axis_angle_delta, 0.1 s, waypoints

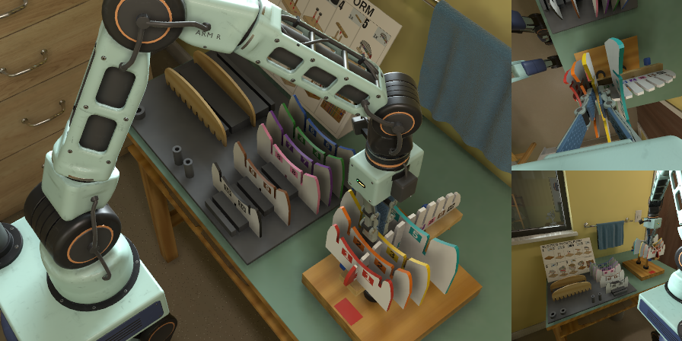R 439 -224 264, 0 -6 -100, 100 -1 1, 10. Base. Camera -65 -584 1195, 36 49 -80, 80 -60 -1

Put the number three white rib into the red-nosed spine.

position: 0.1 0.1 0.1; rotation: -0.58 -0.39 -0.71 0.1; gripper: 0.9
base: 0.0 0.0 0.0
